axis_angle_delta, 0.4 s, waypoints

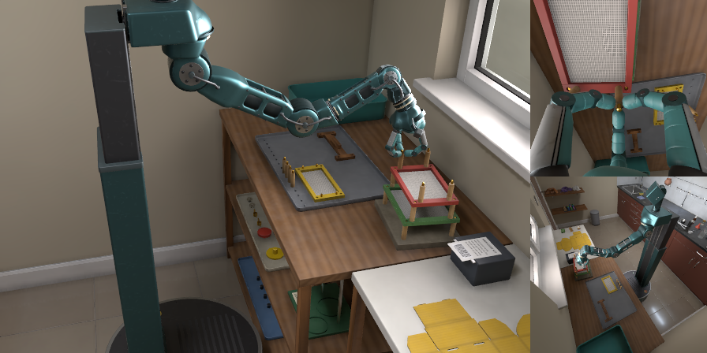R 674 -69 191, -1 2 -100, -80 61 2, 13, tips 0 -14 136, 13 8 136, -13 8 136. Base. Camera -92 -1473 1056, 21 83 -52, 97 -24 0

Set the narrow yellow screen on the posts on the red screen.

position: -3.4 2.9 3.0; rotation: -0.22 0.89 0.40 0.1; gripper: 3.5; thumb: 0.0 -1.2 0.1; index: 0.8 0.5 0.1; middle: -0.9 0.5 0.1
base: 0.0 0.0 0.0
